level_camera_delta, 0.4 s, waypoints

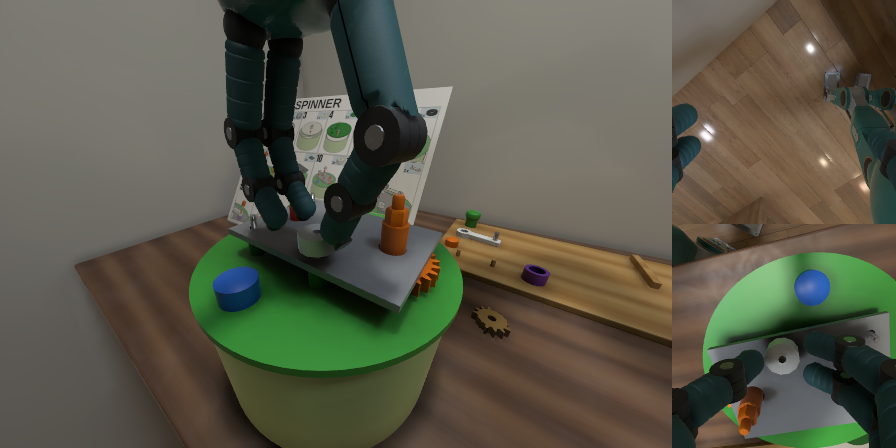R -15 46 124, -1 100 -1, -71 0 70, 25, tips 0 -22 145, 12 21 146, -12 20 146. L -437 -86 -72, -1 100 1, 97 0 23, 112, tips 0 65 146, 12 -64 147, -12 -64 147. Base. Head -14 24. Camera 216, 0 41 91, 100 0 0

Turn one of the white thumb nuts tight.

R501501501501394500499t500501500i500500500m500499500 L501499501t500501500i500500500m500500500 B500500500 E502500
